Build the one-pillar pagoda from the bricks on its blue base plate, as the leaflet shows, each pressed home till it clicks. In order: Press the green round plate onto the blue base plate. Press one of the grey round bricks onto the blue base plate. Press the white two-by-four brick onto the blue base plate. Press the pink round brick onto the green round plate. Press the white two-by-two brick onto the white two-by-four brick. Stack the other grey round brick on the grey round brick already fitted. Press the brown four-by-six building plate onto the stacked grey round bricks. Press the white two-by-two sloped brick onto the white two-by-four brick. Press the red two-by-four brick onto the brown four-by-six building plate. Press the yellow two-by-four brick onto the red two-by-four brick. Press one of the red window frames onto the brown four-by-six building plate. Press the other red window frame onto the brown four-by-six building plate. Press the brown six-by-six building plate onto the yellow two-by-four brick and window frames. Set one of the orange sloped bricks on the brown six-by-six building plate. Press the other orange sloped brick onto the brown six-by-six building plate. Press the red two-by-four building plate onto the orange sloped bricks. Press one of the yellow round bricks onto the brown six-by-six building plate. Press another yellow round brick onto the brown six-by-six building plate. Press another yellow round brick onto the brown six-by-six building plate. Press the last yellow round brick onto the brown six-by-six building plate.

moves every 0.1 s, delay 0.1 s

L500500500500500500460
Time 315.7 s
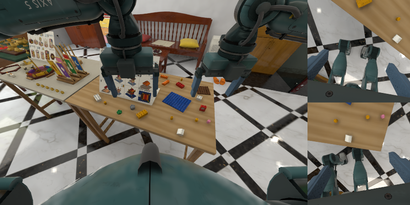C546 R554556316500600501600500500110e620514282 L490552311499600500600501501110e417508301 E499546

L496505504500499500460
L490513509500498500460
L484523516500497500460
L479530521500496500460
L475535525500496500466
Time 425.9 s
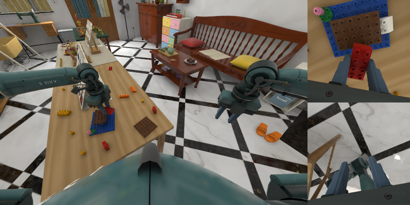C546 R581591314500600500590500455038e635532262 L443603337499600501515500599031e390534288 E499546

L486498486500481500500
L486500486499481500500
L487503487499482500500
L489508489500485500500
L491511491500490500500
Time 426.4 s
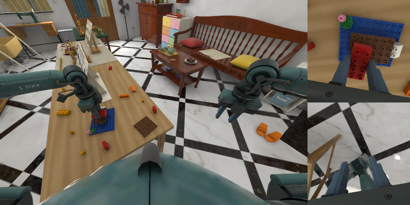C546 R581590315500600500590500456038e635532262 L436603330499600500479500598031e383533279 E499546

L495508495
L498503498500499500500
hold
hold
L500504501
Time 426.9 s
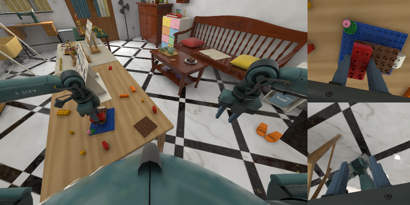C546 R581590315500600500590500455038e635532262 L434605328499600500476500597031e382534278 E499546

L501508502
L500509501
L499506500500500499500
L499504499
L499503499
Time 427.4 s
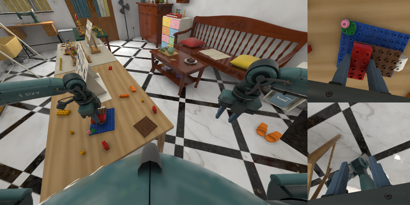C546 R581590314500600500590500456038e635532262 L434608329500600500475500597031e382535279 E499546

L500505500
L500508500
L500512500
L500514500499500500500
L500514500
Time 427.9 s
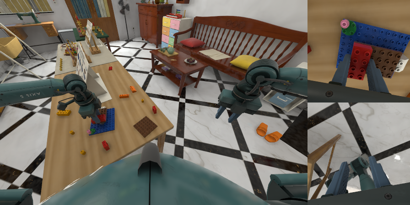C546 R581590315500600500590500456038e635532263 L434610329499600500476500597031e382536279 E499546

hold
L499508500
L499504500
L500501500
L500498500
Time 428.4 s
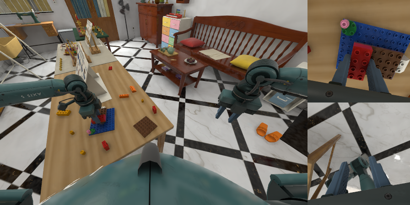C546 R581590315500600500590500456038e635532262 L434610329499600500476500597031e382536279 E499546

L500497500
hold
L500499500
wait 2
L500501500
L500503500500500500510
L500502500500500500508
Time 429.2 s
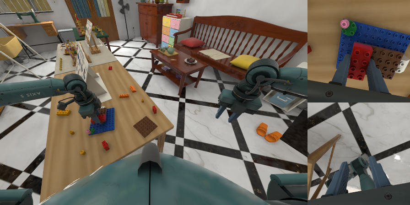C546 R581590315500600500590500456038e635532262 L434609329500600499476501597031e382536279 E499546

L500501500
hold
L500498500
L500488500
L497477501
L482476506501502500500
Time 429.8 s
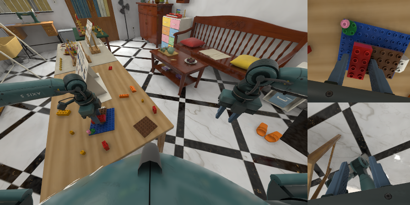C546 R581590314500600500590500456038e635532262 L434608329500600499475501597039e382535278 E499546

L466483512500504500515
L453493516500505500500
L449499519500505500500e494498488
L447503519500505500500
L448505519500506501500
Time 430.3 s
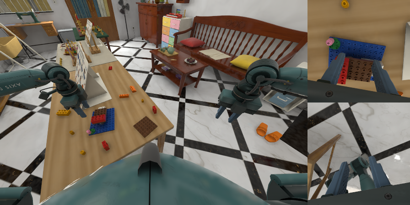C546 R581590314500600500590500456038e635532262 L417601335500600499482501598054e379533272 E499546

L448508518500506501500
L449509518501506501500
L449511518501506500500
L451512518501506500500
L456514516500505501500
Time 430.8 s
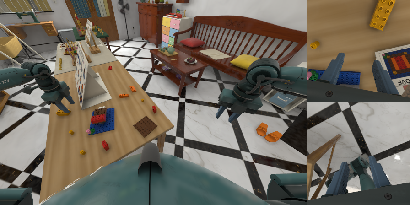C546 R581590315500600500590500455038e635532262 L390604345500600500492500600054e379535272 E499546

L464514513500504501500
L474514510
L483513507501502500500
L492509504
hold
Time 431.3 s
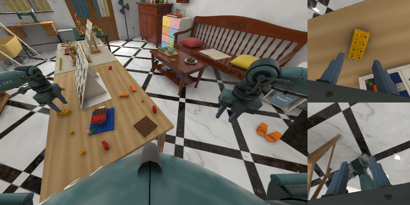C546 R581590314500600500590500455038e635532262 L373612351501600500499500600054e383540279 E499546

hold
hold
Re500494500 L495505496499501501500e501496500
L490512493499502501500e500500499
L491518495
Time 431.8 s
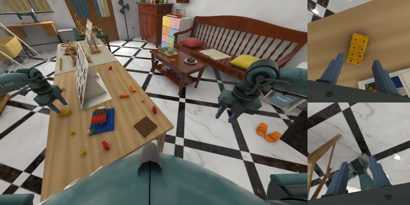C546 R581591315500600500590500456038e635532263 L371616350499600500500500600054e383541279 E499546

L495521497500501500500
L500516500
L500512499
L500506500
hold
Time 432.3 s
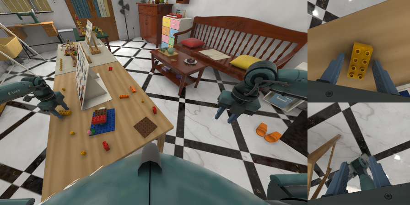C546 R581591315500600500590500456038e635532262 L369623349499600500501500600054e384544280 E499546

hold
L500500500500500500460
L500500500500500500460
L500500500500500500460
L500500500500500500461
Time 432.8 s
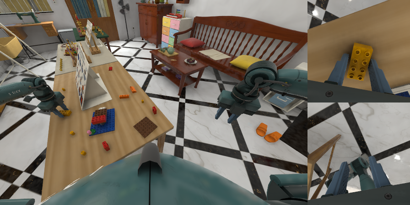C546 R581591315500600500590500456038e635532262 L369623349499600500501500600034e384544280 E499546

hold
hold
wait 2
L505489499500499500500
L512478497500498500500
L525473493500497500500
